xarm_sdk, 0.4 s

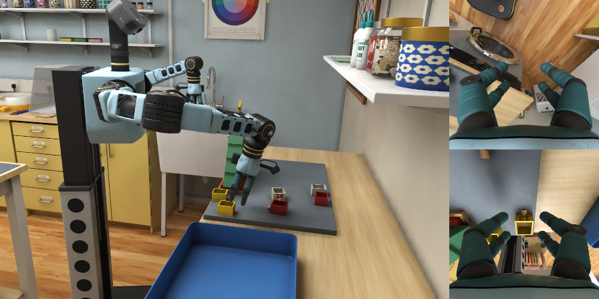R 448 -293 961, -22 7 -97, -30 -95 0, 48, tips 18 -32 131, 19 32 131, -19 32 131, -19 -32 131. L 303 399 1081, -1 0 -100, -30 95 0, 50, tips 19 33 131, 19 -33 131, -19 -33 131, -19 33 131. Base. Camera 313 -1292 1417, 8 95 -30, 100 -8 2
right.set_servo_cartesian([447.7, -293.1, 961.1, 179.9, 13.1, -17.3])
right.set_gripper_position(364)
right.move_thumb(18.3, -32.1, 131.4)
right.move_index(18.6, 32.0, 131.2)
right.move_middle(-18.6, 32.1, 131.1)
right.move_ring(-18.6, -32.3, 131.2)
left.set_servo_cartesian([302.8, 399.0, 1081.3, 179.8, -0.3, -162.7])
left.set_gripper_position(377)
left.move_thumb(18.6, 32.9, 130.8)
left.move_index(18.6, -32.9, 130.9)
left.move_middle(-18.6, -33.1, 131.3)
left.move_ring(-18.6, 33.2, 131.2)
base.move(0.0, 0.0, 0.0)

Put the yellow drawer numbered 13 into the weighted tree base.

right.set_servo_cartesian([447.8, -293.2, 955.9, 180.0, 13.0, -17.8])
right.move_index(18.6, 31.5, 131.1)
right.move_middle(-18.6, 32.1, 131.0)
left.set_servo_cartesian([302.9, 399.1, 1081.2, 179.8, -0.3, -162.7])
left.set_gripper_position(371)
left.move_thumb(18.6, 33.0, 130.8)
left.move_index(18.6, -33.1, 130.9)
left.move_middle(-18.6, -32.9, 131.3)
left.move_ring(-18.6, 32.9, 131.1)
base.move(0.0, -0.1, 0.0)
